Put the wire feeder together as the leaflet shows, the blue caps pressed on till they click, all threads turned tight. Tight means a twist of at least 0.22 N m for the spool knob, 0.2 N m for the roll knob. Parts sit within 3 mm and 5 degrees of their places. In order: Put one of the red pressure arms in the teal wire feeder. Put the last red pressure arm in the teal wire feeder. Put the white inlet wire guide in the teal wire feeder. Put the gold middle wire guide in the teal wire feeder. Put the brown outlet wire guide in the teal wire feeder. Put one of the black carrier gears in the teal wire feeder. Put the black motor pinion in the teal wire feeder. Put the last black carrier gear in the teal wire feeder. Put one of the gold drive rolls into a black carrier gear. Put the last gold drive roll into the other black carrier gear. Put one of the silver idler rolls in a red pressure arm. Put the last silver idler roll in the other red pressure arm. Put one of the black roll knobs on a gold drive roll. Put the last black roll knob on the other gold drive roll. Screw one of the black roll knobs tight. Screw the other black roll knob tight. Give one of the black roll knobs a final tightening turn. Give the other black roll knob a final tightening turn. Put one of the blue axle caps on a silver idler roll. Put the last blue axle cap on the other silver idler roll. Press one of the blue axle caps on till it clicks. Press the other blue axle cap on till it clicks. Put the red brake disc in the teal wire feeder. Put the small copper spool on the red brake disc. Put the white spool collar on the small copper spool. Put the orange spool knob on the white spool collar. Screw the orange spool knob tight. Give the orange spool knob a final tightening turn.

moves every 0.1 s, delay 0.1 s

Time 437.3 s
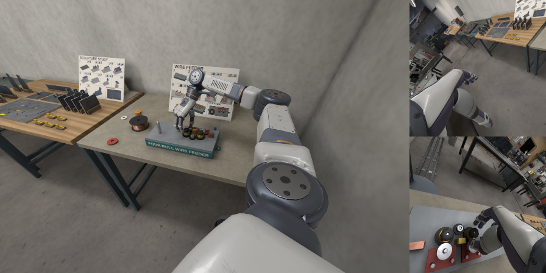C540 R474606392501600499427500432034t515522624i524571625m506571625r490540566l478539559e550560359 L347484224500600500581500441096t515512623i521394624m504394625r487393622l472396602e403495167 E445540

R500500500
hold
hold
hold
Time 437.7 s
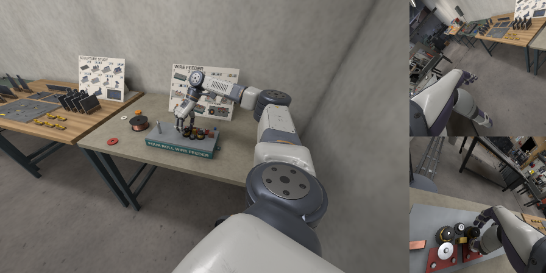C540 R475606392501600500427501432034t515522624i524571625m506571625r490540566l478539559e550560359 L347484224500600500581500441096t515512623i521394624m504394625r487393622l472396602e403495167 E445540

Rt500505500i500496500m500495500
hold
Rt500505500i500496500m500495500
Rt500504500i500496500m500494500
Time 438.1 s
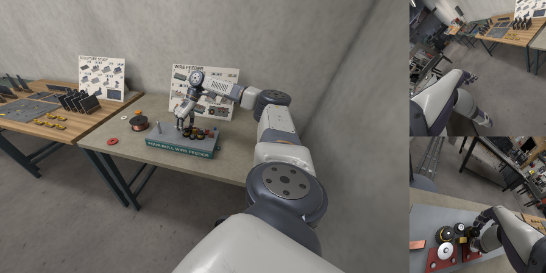C540 R475606392501600500427501432025t515527624i524567625m506567626r490540566l478539559e550560359 L347484224500600500581500441096t515512623i521394624m504394625r487393622l472396602e403495167 E445540

Rt500504500i500496500m500495500
Rt500504500i500495500m500499499
Rt499500500i499500500m500498499
Rt500509498i499497499m500494498r500500498l501500499
Rt502518494i498492497m500489496r500500497l501500497
Rt503524491i498488496m499487494r500500497
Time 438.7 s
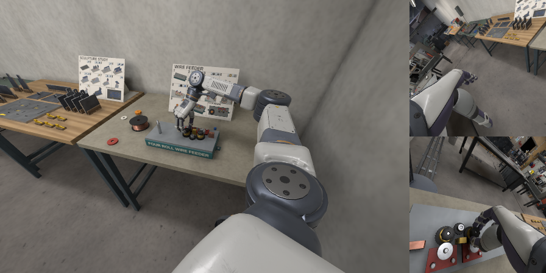C540 R474606392501600500427501432020t515529624i524564625m506564626r490540565l479539559e550560359 L347484224500600500581500441096t515512623i521394624m504394625r487393622l472396602e403495167 E445540

R500500500500501500500r500500497l501500497
R500500500500507500500t502522492m499487495r500500497
R500500500500515500500i499488496m500487495r500500497l500500498
R500500500500519500500r500500497l500500498
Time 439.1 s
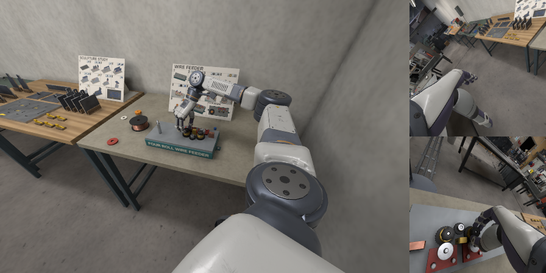C540 R475606392501600500423501436017t516531624i523564625m505563625r490540562l479539555e553560359 L347484224500600500581500441096t515512623i521394624m504394625r487393622l472396602e403495167 E445540

R500500500500520500500
R500500500500520500500t501522492i498489497r500501497l500501498
R500500500500520500500
R500500500500521501500
